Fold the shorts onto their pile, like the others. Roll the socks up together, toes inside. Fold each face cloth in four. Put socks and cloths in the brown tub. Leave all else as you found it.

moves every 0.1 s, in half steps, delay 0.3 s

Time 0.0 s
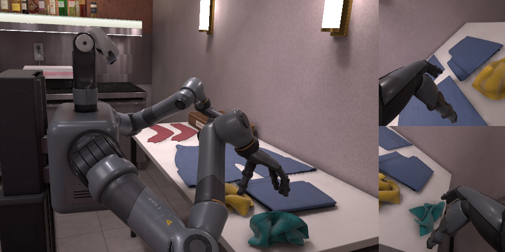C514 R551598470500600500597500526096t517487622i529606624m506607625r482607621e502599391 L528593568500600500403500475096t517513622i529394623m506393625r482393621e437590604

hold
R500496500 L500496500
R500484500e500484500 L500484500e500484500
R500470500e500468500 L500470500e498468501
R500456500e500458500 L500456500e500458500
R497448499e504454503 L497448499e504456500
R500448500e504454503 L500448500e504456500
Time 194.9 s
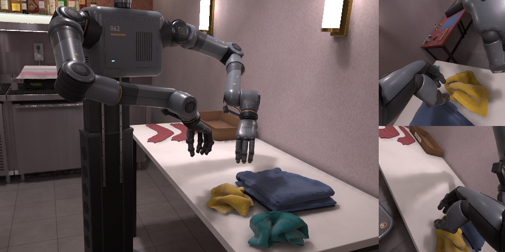C514 R506599552500600500565500576026t517526624i525568624m506568625r486568621e416530490 L544599539499600496518504598026t517474624i525432625m506432625r486432621e543514645

B439500500
B444500500
B450500500
B457500499
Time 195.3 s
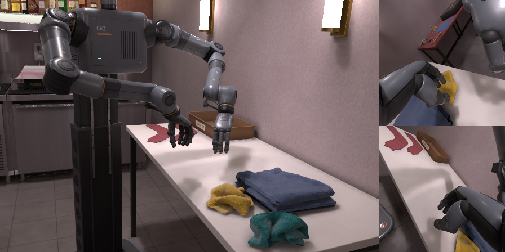C514 R490599573500600500565500576026t517526624i525568624m506568625r486568621e398530514 L528599560499600496518504598026t517474624i525432625m506432625r486432621e526514669

B464500499
B473500500
B482500500
B491500500
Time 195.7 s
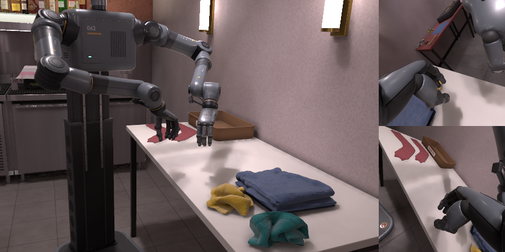C514 R476598593500600500565500576026t517526624i525568624m506568625r486568621e385530532 L514598579500600496518504598026t517474624i525432625m506432625r486432621e512514687

B498500502
B501500507
B500500514
B500500521
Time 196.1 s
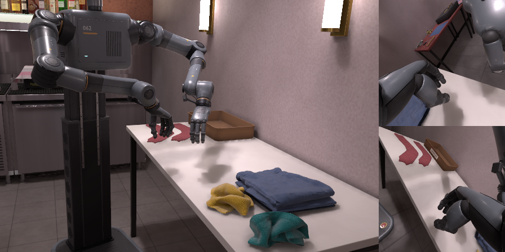C514 R469598602500600500565500576026t517526624i525568624m506568625r486568621e380530539 L507598588500600496518504598026t517474624i525432625m506432625r486432621e507514694

R498498505 L498498505 B500500528
B500500534
L501500502 B500500539
B500500545
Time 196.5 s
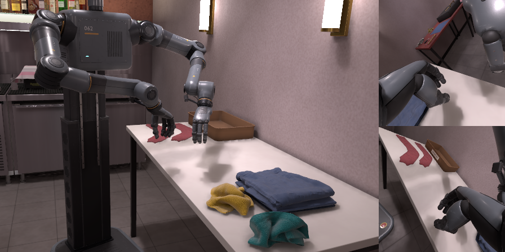C514 R471599602500600500563500577026t517526624i525568624m506568625r486568621e384530539 L510599590499600497516503599026t517474624i525432625m506432625r486432621e506514698

B500500550
B500500555
R500498504 B500500560
L499500503 B500500565
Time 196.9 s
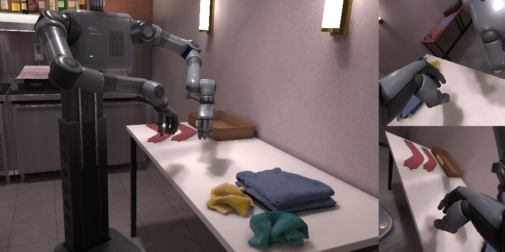C514 R476599614500600500553500585026t517526624i525568624m506568625r486568621e396530539 L515599606500600496503504600026t517474624i525432625m506432625r486432621e499514711

R500500500500498500500 B500500570
R500500500 L501500502 B500500573
B500500576
B500500579
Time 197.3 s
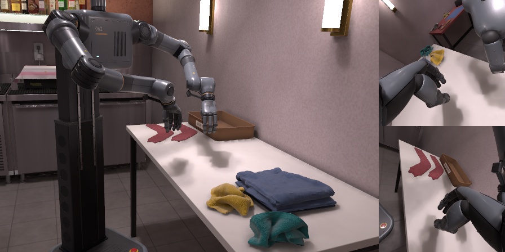C514 R480598630500600500537500593026t517526624i525568624m506568625r486568621e415530542 L520599630501600496485504599026t517474624i525432625m506432625r486432621e486514730

B500500582
B500500584
B500500585
B500500585
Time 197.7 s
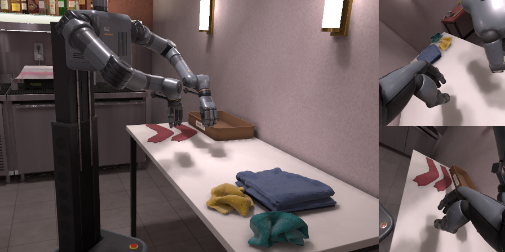C514 R482598651500600500514500599026t517526624i525568624m506568625r486568621e438530551 L521599660501600497463504593026t517474624i525432625m506432625r486432621e464514750

B500500586
B500500586
B500500585
B500500583
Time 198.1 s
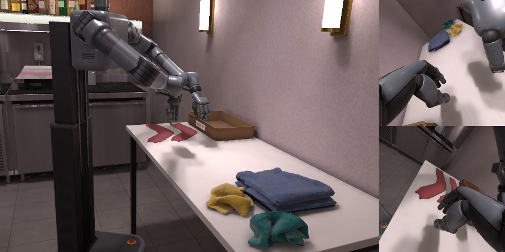C514 R478598675500600500489500599026t517526624i525568624m506568625r486568621e461530567 L513599693502600497441504581026t517474624i525432625m506432625r486432621e436514766

B500500582
B500500579
B500500576
B500500572
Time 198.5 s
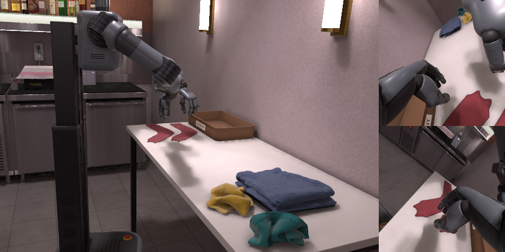C514 R467598697500600500464500593026t517526624i525568624m506568625r486568621e478530588 L497599723503600498423504563026t517474624i525432625m506432625r486432621e404514774

B500500568
B500500563
B500500559
B500500554
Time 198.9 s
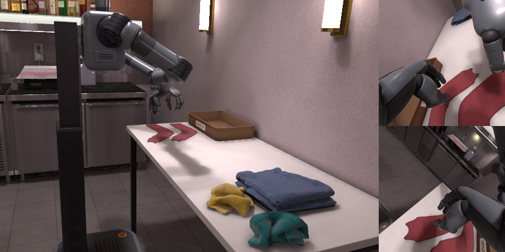C514 R454598713500600500444500583026t517526624i525568624m506568625r486568621e490530610 L477599746503600498410504544026t517474624i525432625m506432625r486432621e374514774

B500500549
B500500543
L501500497 B500500538
R501500497 B500500531
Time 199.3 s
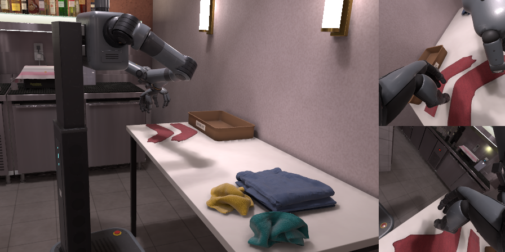C514 R441598724500600500430500571026t517526624i525568624m506568625r486568621e494530629 L457599761504600499404504527026t517474624i525432625m506432625r486432621e352514769

B500500524
R502500499 L502498499 B500500518
B500500512
R502500499 L504500498 B500500506
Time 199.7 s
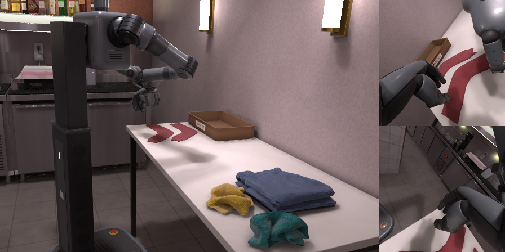C514 R431598730500600500422500562026t517526624i525568624m506568625r486568621e496530642 L443599768504600499401504515026t517474624i525432625m506432625r486432621e337514764

R502500499 L502500499
hold
R502500499500502500500
hold
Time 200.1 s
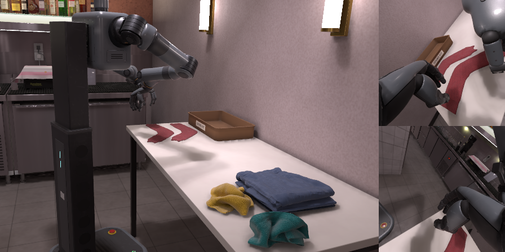C514 R428598731500600500419500559026t517526624i525568624m506568625r486568621e496530646 L439599770504600500401504511026t517474624i525432625m506432625r486432621e333514762

L500500500
hold
hold
R520500495500514500500 L515500508500494500500
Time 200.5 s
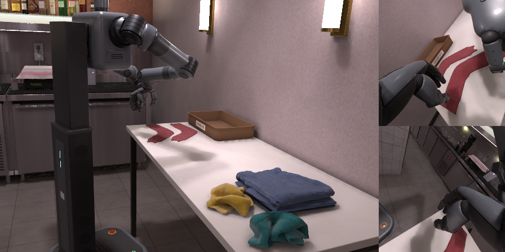C514 R428599731500600500420500560026t517526624i525568624m506568625r486568621e496530646 L439599770504600500401504511026t517474624i525432625m506432625r486432621e333514762

R542500490500528500500 L530500516500486500500
R550502488500532500500 L538500517500484500500
R550500488502534499500 L538500517500484500500
R548500489502534499500 L538500517500484500500
R548502489500532500500 L536500518500486500500i500501500
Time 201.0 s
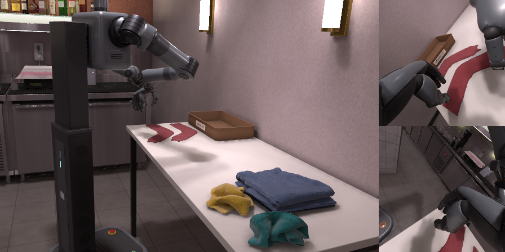C514 R432599730500600499426500568026t517526624i525568624m506568625r486568621e497531641 L442599772504600500400504506026t517474624i525432625m506432625r486432621e335517762

R546502490500532500500 L534502519500486500500
R548502489500534500500 L537500520500484500500
R548502489500532500500 L536500518501484502500
R548502489502532499500 L536500518503484501500
